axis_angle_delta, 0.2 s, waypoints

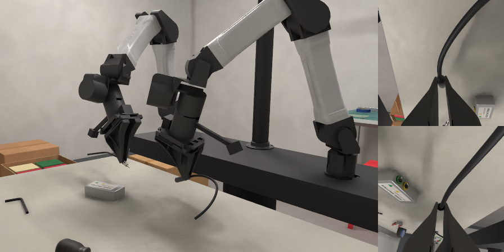R 373 -149 863, 6 61 -79, -100 -1 -9, 9. L 327 58 859, -2 -39 -92, 96 25 -12, 11. Camera 844 609 1100, -68 -72 -16, -73 69 1

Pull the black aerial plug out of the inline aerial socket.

right gripper: 0.0
left rotation: -0.62 -0.78 -0.02 0.1; gripper: 0.1
